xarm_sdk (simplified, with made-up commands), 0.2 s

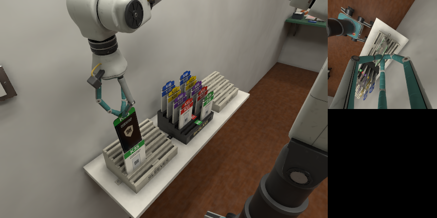R 455 176 334, 4 -12 -99, 100 1 4, 0, tips 0 -7 198, 4 3 199, -4 3 199. Base. Camera 65 448 698, 51 -61 -60, -76 -65 0
arm.set_servo_cartesian([454.5, 176.2, 334.3, 177.9, 6.7, 90.2])
arm.set_gripper_position(0)
arm.move_thumb(0.0, -7.0, 198.5)
arm.move_index(3.9, 3.0, 198.9)
arm.move_middle(-3.9, 2.9, 199.0)
base.move(0.0, 0.0, 0.0)

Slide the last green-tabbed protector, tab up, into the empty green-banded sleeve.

arm.set_servo_cartesian([453.0, 166.3, 320.3, 178.4, 4.0, 90.2])
arm.set_gripper_position(46)
arm.move_thumb(0.0, 5.6, 193.7)
arm.move_index(-11.3, -7.0, 191.5)
arm.move_middle(12.2, -7.0, 191.0)
base.move(0.0, 0.1, 0.0)
